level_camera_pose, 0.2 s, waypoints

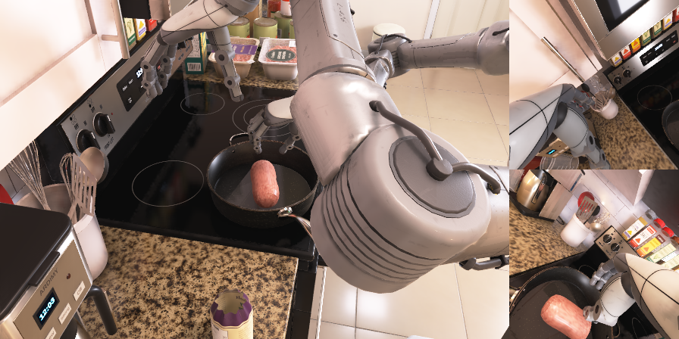R 37 593 826, -24 96 12, -97 -23 -8, 43, tips 14 22 134, 24 81 135, 6 82 135, -11 83 131. L -85 309 587, 0 100 0, 98 0 -21, 104, tips 9 10 133, 25 -112 135, 7 -113 135, -11 -113 131. Camera 756, 0 62 78, 100 0 0
R509648456476596512403477492043t500500500i500500500m500500500r500500500 L479577397500600500598500479104t500500500i500500500m500500500r500500500

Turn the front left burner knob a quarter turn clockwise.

R474641459444571542422471444042m500498500r500498500
